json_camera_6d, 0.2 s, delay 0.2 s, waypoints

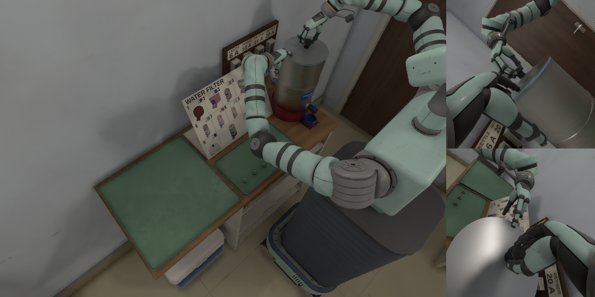R 340 -426 1101, 1 55 83, -98 18 -11, 24, tips 12 21 104, 18 58 105, 3 59 105. L 245 -339 1105, 41 11 91, -59 79 16, 58, tips 12 11 103, 13 -84 105, 6 -36 62. Base. Camera 1870, 0 -55 -83
{"right": {"position": [0.340, -0.426, 1.101], "rotation": [0.212, 0.814, -0.541, -0.977, 0.181, -0.111], "gripper": 0.024, "thumb": [0.012, 0.021, 0.104], "index": [0.018, 0.058, 0.105], "middle": [0.003, 0.059, 0.105]}, "left": {"position": [0.245, -0.339, 1.105], "rotation": [0.700, 0.598, -0.391, -0.586, 0.793, 0.164], "gripper": 0.058, "thumb": [0.012, 0.011, 0.103], "index": [0.013, -0.084, 0.105], "middle": [0.006, -0.036, 0.062]}, "base": [0.000, 0.000, 0.000]}

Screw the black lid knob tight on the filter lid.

{"right": {"position": [0.339, -0.426, 1.102], "rotation": [-0.466, 0.738, -0.488, -0.885, -0.382, 0.267], "gripper": 0.010, "thumb": [0.015, 0.039, 0.099], "index": [0.017, 0.047, 0.102], "middle": [0.004, 0.053, 0.103]}, "left": {"position": [0.245, -0.337, 1.109], "rotation": [0.698, 0.595, -0.399, -0.587, 0.794, 0.157], "gripper": 0.043, "thumb": [0.012, 0.011, 0.103], "index": [0.014, -0.074, 0.107], "middle": [0.006, -0.036, 0.061]}, "base": [0.000, 0.000, 0.000]}
